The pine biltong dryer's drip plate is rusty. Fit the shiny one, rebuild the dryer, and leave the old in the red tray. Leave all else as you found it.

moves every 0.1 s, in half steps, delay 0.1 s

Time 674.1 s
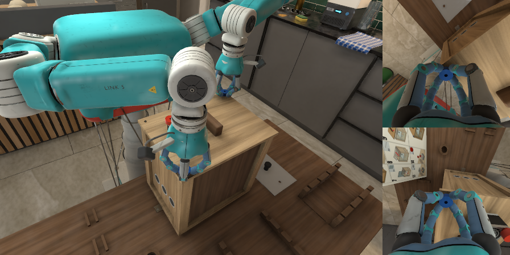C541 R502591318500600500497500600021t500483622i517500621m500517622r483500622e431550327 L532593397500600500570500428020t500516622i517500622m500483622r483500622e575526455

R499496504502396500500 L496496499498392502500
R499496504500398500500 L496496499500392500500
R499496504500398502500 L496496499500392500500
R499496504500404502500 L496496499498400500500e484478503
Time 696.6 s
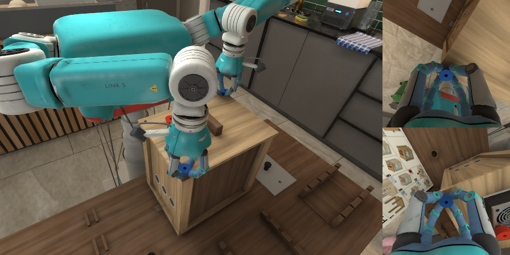C541 R502590318500600500548500587020t500483623i517500622m500516622r484500622e431549328 L532592397500600501541501409020t500517622i517500622m500483622r483500622e576528454

R497494505502390500500 L496494501498392498500
R496494503500390500500 L496494499498392500500
R496494503500390502500 L498494498500390500500e486480503
R496494503500390502500 L498494498500392500500
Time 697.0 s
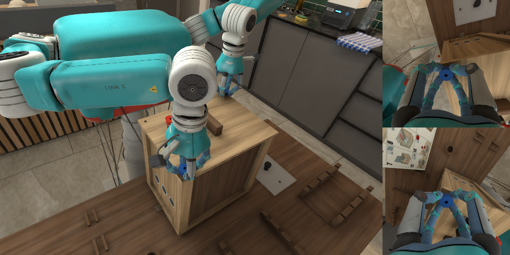C541 R502590319500600500469500595020t500482623i518500622m500516622r484500622e431550327 L532592397500600500595500468020t500517622i517500622m500483622r484500622e574524455

R496494503500390500500t500511495i487500494m499485492r512500493e498500498 L496494499500392500500
R498494502500398500500t500512494i485500493m499483491r515500492 L496494499498398500500
R498494502500436500500t500511495i487500494m499485492r512500494 L496494499498436500500
R498494502500476500500i486499493m499485492 L496494499500478500500
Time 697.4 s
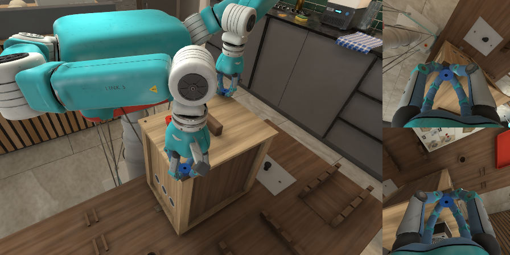C541 R502590319500600500412500547020t500482623i518500622m500516622r484500622e431551327 L532592397500600500591500541020t500517622i517500622m500484621r483500622e571520456

Rm499485492 Li478500487m499518490r520500489
Rt500512494i485499492m499484491r513499493
Rt500510495i487500494m499487493r511500494 Lt500489494i483500491m499514493r515500492
R498494502500502500500t500503498i496500498m500495498r504500498 Lt500496499i494500498m500505498r506500498
Rt500499500i501500500m500501500r499500500 Lt500501500i501500500m500499500r499500500
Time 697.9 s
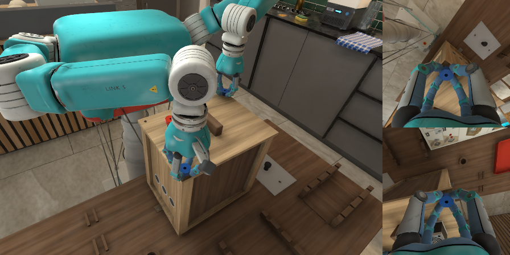C541 R502590319500600500410500543021t500482623i518500622m500516622r484500622e431551327 L532592397500600500589499545021t500518622i517500622m500483622r483500622e571520456

R498494502500502500500t500498500i502500500m500502500r498500500 L498496500498504500500t500502500i502500500m500498500r498500500
R498494502500510500500t500497500i503500500m500503500r497500500 L498496500498512500500t500502500i503500500m500497500r497500500
R498496502500548500500t500496500i504500500m500504500r496500500 L498496502500548500500t500502500m500496500r497500500
R498498500500588500500t500496500i504500500m500505500r495500500 L498498502502588500500t500502499i502500499m500497500
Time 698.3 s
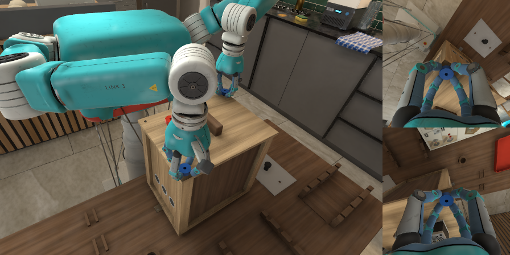C541 R502590319500600500418500557028t500478623i522500623m500519623r481500622e431551327 L532592397500600500595500530028t500521623i521500623m500480622r480500622e572521456

R498500500498606498500i502500500m500505500r495500500e498492500 L498498500500606500500e509514496
R500498500498608498500i501500500r496500501 L500498500500608500500t500501500i503500500m500498501r497500500
R498496502500610498500 L498496502500608498500t500501501m500497501
R498498502500610500500m500501501 L501498504500608498500t500502501r497500501
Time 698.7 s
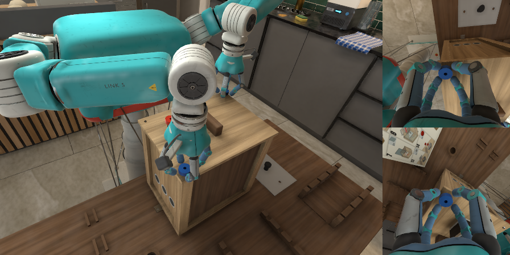C541 R502590319500600500485500599035t500475623i524500623m500524623r476500623e431550328 L532592397500600500588500452032t500523623i523500623m500478622r477500622e574524455

R498498500500610500500e500490502 L500498502500608500500e510516498
R498496502500610500500 L500498502500608500500
R498494502498610498500 L498496502500610500500
R500498502498610498500 L498498502500610500500m500499500e507514497
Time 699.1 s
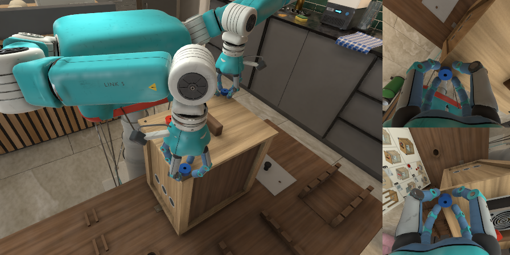C541 R502590319500600500563500578036t500475623i524500623m500525623r476500623e431549328 L532592397500600500525500403035t500525623i524500623m500476623r476500623e576528454

R500498500500610498500 L500498500500608500500
R498496500500610500500e499488504 L498496502498608498500
R498496502500610500500 L498496502500610498500
R498496502498610498500 L500498502500610500500
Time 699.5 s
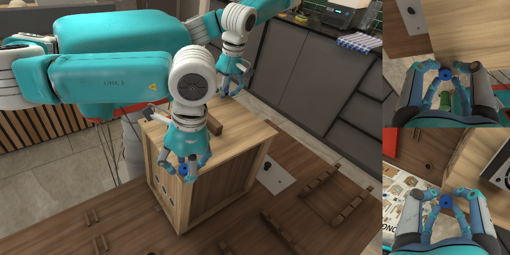C541 R502590319500600500600500507036t500475623i524500623m500524623r476500623e431547329 L532592397500600500446500416036t500525623i524500623m500476623r476500623e578531453

R498498500500610498500 L500498500500608500500e507516497
R498498500500608498500e498488502 L500498502500608500500
R498496502500610500500 L498498502500608498500
R498496502500610500500 L498498502500608498500
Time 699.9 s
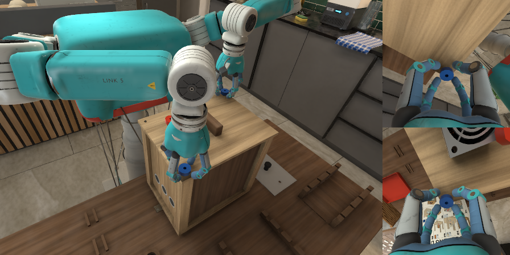C541 R502590319500600500573500432036t500475623i524500623m500524623r476500623e430545329 L532592397500600500402500481036t500525623i524500623m500475623r476500623e579535452

R498498502498610500500 L498496502500610500500e506512497
R498496500498610498500 L500496502500608500500
R498496502498610498500e499486504 L498498502500608500500
R500498502500610498500 L498498500500610498500
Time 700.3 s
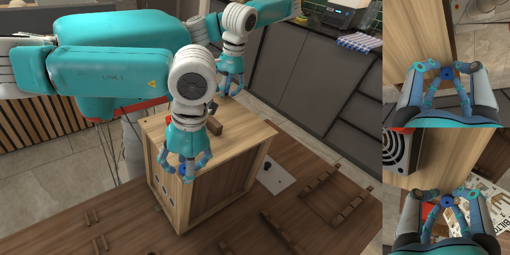C541 R502590319500600500499500400036t500475623i524500623m500524623r476500623e430543330 L532592397500600500419500559036t500525623i524500623m500475623r476500623e581538451

R500498502500608498500 L500496500500608498500e505516493
R498496500500608500500 L498498502502608500500
R498496502498610500500e502484508 L498498502502608500500e503514495
R498498502498610498500 L500498502500610500500
